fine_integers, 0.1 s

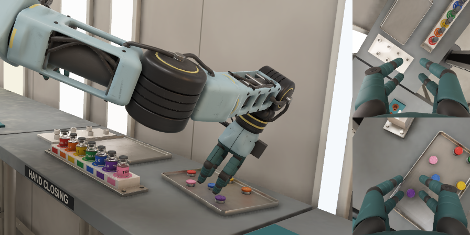R 511 -315 49, -17 40 -90, 92 39 0, 31, tips 19 -23 131, 19 24 131, -19 24 131, -19 -24 131. L 478 263 205, 12 -23 -97, -87 -50 1, 31, tips 19 24 131, 19 -24 131, -19 -24 131, -19 24 131. Base. Camera -165 -859 332, 70 69 -18, 71 -70 7
51146,-31454,4894,-15205,-22832,-3431,3080,1857,-2346,13110,1857,2355,13125,-1857,2354,13125,-1857,-2356,13086,47767,26346,20515,25828,-14935,3364,3135,1857,2378,13099,1857,-2377,13102,-1857,-2365,13081,-1857,2362,13109,0,0,0

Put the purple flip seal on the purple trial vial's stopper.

51150,-31549,4329,-15177,-22856,-3439,3080,1857,-2308,13083,1857,2366,13146,-1857,2366,13146,-1857,-2403,13145,47768,26352,20511,25841,-14937,3352,3125,1857,2413,13102,1857,-2358,13104,-1857,-2400,13084,-1857,2408,13107,-17,22,1
